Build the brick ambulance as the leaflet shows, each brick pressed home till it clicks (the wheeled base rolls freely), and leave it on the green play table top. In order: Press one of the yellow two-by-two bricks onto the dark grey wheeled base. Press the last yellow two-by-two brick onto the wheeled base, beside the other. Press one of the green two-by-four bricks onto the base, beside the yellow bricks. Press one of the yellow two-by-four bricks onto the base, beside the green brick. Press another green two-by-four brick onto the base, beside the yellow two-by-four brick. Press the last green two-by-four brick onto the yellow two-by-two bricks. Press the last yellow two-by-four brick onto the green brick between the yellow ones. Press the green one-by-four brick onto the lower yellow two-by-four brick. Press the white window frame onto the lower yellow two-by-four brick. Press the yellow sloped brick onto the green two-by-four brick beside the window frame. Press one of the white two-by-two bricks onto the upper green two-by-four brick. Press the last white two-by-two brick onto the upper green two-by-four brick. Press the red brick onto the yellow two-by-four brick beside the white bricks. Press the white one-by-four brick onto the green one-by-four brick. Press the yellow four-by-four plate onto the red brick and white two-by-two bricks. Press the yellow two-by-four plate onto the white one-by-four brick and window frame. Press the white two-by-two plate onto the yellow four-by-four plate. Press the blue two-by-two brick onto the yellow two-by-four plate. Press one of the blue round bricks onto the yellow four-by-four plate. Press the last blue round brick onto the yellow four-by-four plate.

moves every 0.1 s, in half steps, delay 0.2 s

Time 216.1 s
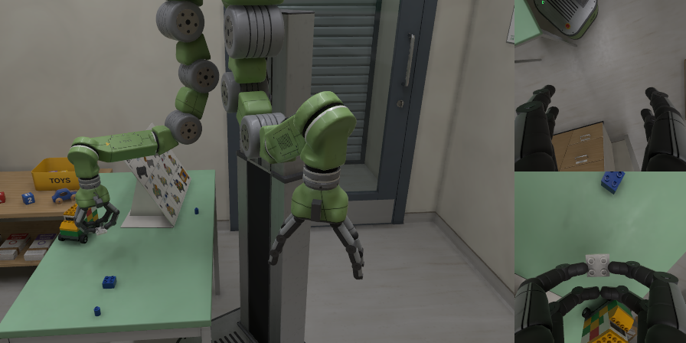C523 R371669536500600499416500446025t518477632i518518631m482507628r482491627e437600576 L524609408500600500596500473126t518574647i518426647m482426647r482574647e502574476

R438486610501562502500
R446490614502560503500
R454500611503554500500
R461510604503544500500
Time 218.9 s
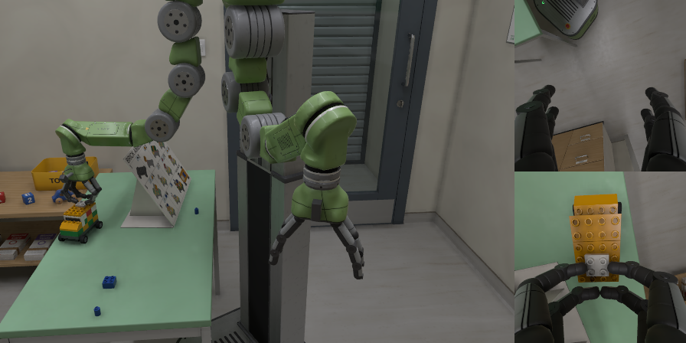C523 R345670580501600498402501519025t518476631i518517630m482507628r482491627e421599579 L524609408500600500596500473126t518574647i518426647m482426647r482574647e502574476

hold
R501508502500498497500t499508496i500492497m500499499r500502499
R503514500t499510496i500489496m500496498r500504498
R503518500500498497500r500504498
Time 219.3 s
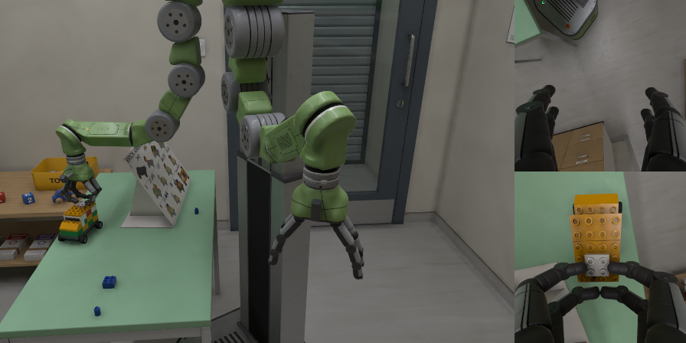C523 R345670581501600498402501519025t519476630i518517630m482507628r482491627e421599579 L524609408500600500596500473126t518574647i518426647m482426647r482574647e502574476

R504518502i500488495m500496498
hold
R504518502500500497500
hold
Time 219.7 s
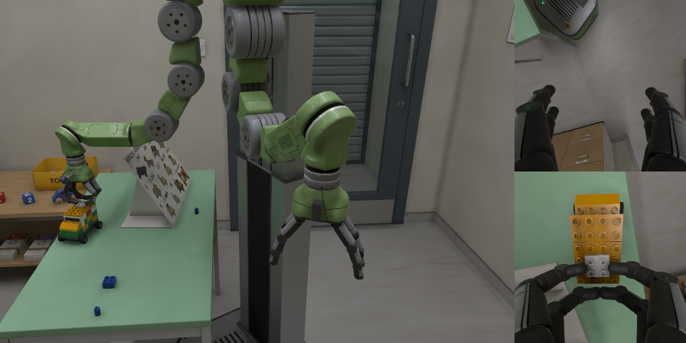C523 R345671580502600498402502518025t518476630i518518630m482506627r482493627e420599579 L524609408500600500596500473126t518574647i518426647m482426647r482574647e502574476

hold
R505520504501498494500
R505522504501498492500
R507520503505500494500
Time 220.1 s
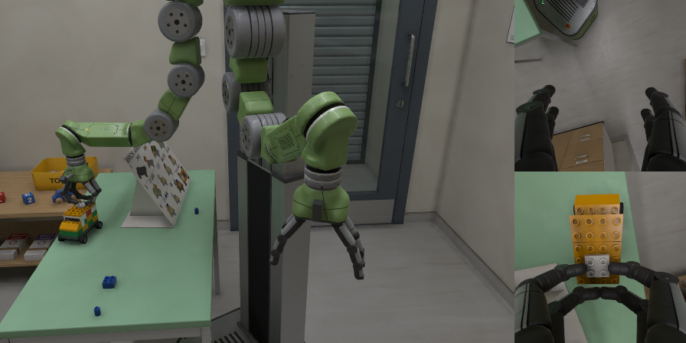C523 R345671580502600497402502518025t518476630i518518629m482506627r482493627e420599579 L524609408500600500596500473126t518574647i518426647m482426647r482574647e502574476

R506520501507500500500
R507520503505500504500
R507520503501500504500
R505522504496500498500
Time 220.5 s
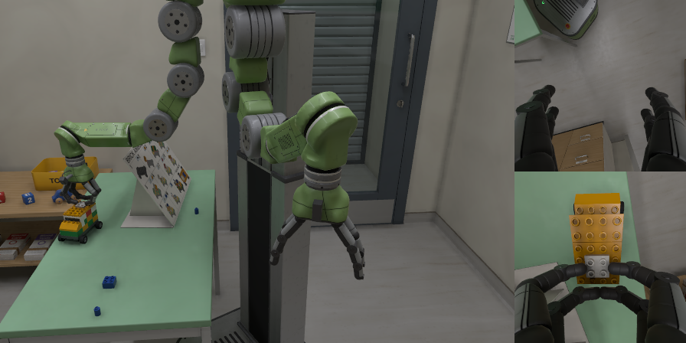C523 R345671580502600499402502517025t518476630i518518629m482506627r482493627e419599579 L524609408500600500596500473126t518574647i518426647m482426647r482574647e502574476

R505522504494500495500
R505520504500500493500
R506520501507500495500
R506520501
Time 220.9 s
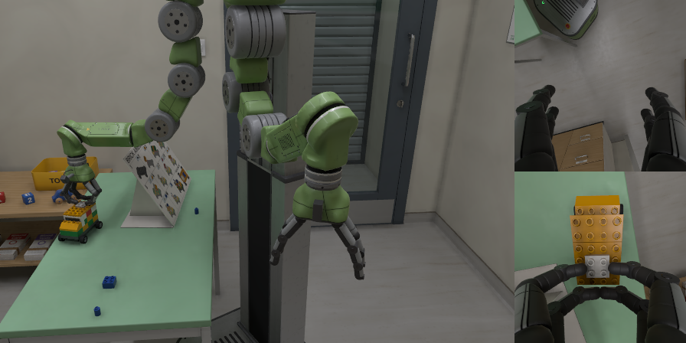C523 R345671580501600495402502517025t518476629i518518629m482506627r482493627e420599580 L524609408500600500596500473126t518574647i518426647m482426647r482574647e502574476

hold
R505520504502500496500
hold
hold
